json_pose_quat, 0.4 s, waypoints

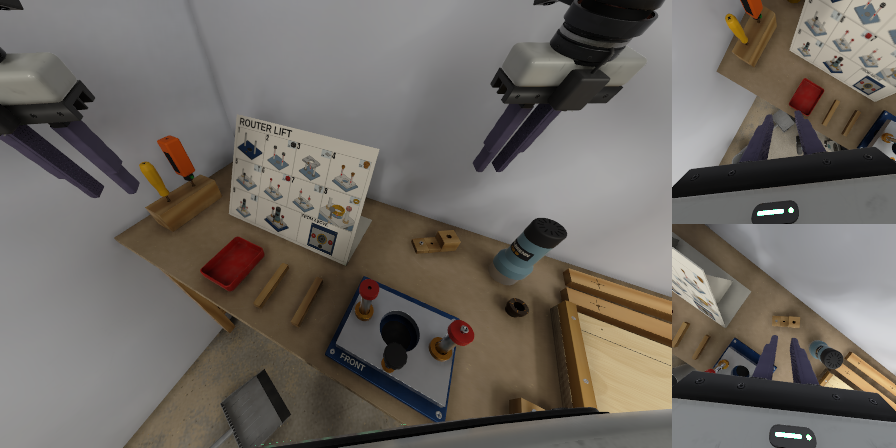R 465 -312 301, 21 -2 -98, -9 -100 0, 24. L 464 310 300, 20 2 -98, 9 -100 0, 40. Base. Head -6 47. Camera 150 -8 512, 68 -7 -73, -10 -99 0
{"right": {"position": [0.465, -0.312, 0.301], "rotation": [0.003, 0.993, -0.044, 0.105], "gripper": 0.024}, "left": {"position": [0.464, 0.310, 0.300], "rotation": [0.005, -0.994, -0.043, -0.102], "gripper": 0.040}, "base": [0.000, 0.000, 0.000], "head": [-0.103, 0.819]}

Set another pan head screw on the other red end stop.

{"right": {"position": [0.464, -0.312, 0.301], "rotation": [0.004, 0.994, -0.044, 0.105]}, "left": {"position": [0.464, 0.309, 0.300], "rotation": [0.005, -0.994, -0.043, -0.103]}, "base": [0.008, -0.001, -0.244]}
